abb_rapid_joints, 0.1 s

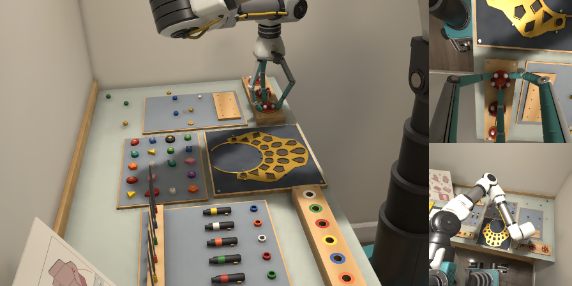R joints -45 68 -103 132 122 80 60, -339 -276 35, 0 0 -100, -58 -81 0, 43, tips 0 -28 199, 25 15 199, -23 13 199. Torso joints 433. Base. Camera 787 -716 658, -83 21 -53, 27 96 -4
MoveAbsJ [-45.2,67.8,-102.8,132.1,121.7,80.3,60.4], vmax, fine, tool0;
g_MoveTo 42.5;
Set_thumb [0.0,-28.0,198.9];
Set_index [24.5,14.5,199.3];
Set_middle [-22.9,13.5,199.2];
Set_torso [433.2];
Set_base [0.0,0.0,0.0];

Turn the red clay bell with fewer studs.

MoveAbsJ [-45.0,67.8,-103.0,132.1,121.6,80.3,58.2], vmax, fine, tool0;
g_MoveTo 27.9;
Set_thumb [0.0,-17.0,196.6];
Set_index [11.3,5.8,195.6];
Set_middle [-9.4,5.0,195.1];
